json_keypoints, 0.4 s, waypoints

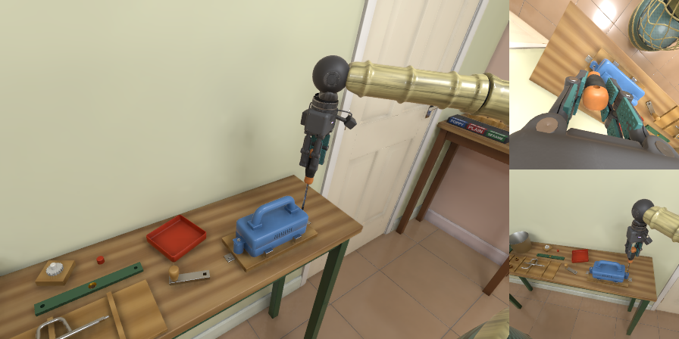R 647 -386 1107, 1 1 -100, -33 94 1, 33. Base. Camera 191 196 1514, 65 -54 -53, -60 -80 7
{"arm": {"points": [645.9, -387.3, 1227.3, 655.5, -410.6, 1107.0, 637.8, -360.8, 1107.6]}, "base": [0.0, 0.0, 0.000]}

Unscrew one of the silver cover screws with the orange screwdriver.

{"arm": {"points": [645.5, -385.5, 1228.7, 643.3, -393.9, 1108.6, 650.9, -375.4, 1108.9]}, "base": [0.2, 0.0, 0.000]}
